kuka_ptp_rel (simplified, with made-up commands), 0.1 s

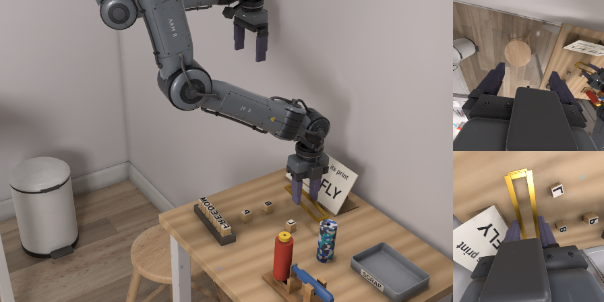R joints 6 2 10 61 -3 -68 92, 422 -320 861, 0 0 -100, -99 17 0, 40. L joints 18 -7 -24 86 4 -106 22, 494 40 1121, 0 0 -100, 0 -100 0, 94. Torso joints 727. Base. Camera -494 -1311 1789, 48 71 -51, 83 -55 1

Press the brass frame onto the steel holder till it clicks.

R: PTP_REL {A1 -2.78, A2 -0.54, A3 -0.29, A4 3.82, A5 0.02, A6 -0.88, A7 -0.15}
R: GRIP(20.1)
